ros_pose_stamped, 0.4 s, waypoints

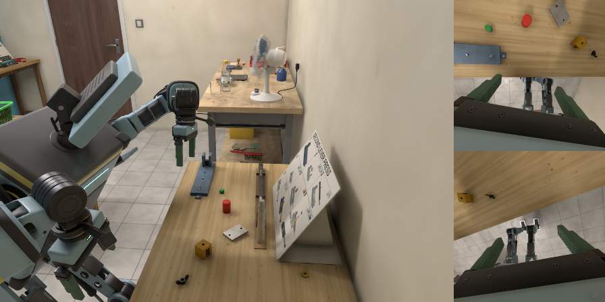R 364 -267 212, 0 19 -98, 0 -98 -19, 110. L 365 266 211, 1 -18 -98, 1 -98 18, 109. Base. Camera 770 -704 732, -23 87 -43, 97 25 -1
right_pose: {position: {x: 0.3639, y: -0.2669, z: 0.2122}, orientation: {x: -0.995, y: 0.001, z: 0.000, w: 0.096}}
right_gripper: {position: 0.1100}
left_pose: {position: {x: 0.3648, y: 0.2664, z: 0.2106}, orientation: {x: 0.996, y: 0.003, z: 0.003, w: 0.091}}
left_gripper: {position: 0.1087}
base: {forward: 0.0000, left: 0.0000, turn_left: 0.000}

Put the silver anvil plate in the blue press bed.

right_pose: {position: {x: 0.3645, y: -0.2669, z: 0.2117}, orientation: {x: -0.995, y: 0.001, z: 0.002, w: 0.095}}
left_pose: {position: {x: 0.4515, y: 0.2102, z: 0.1547}, orientation: {x: 0.980, y: 0.198, z: 0.031, w: 0.012}}
left_gripper: {position: 0.0646}
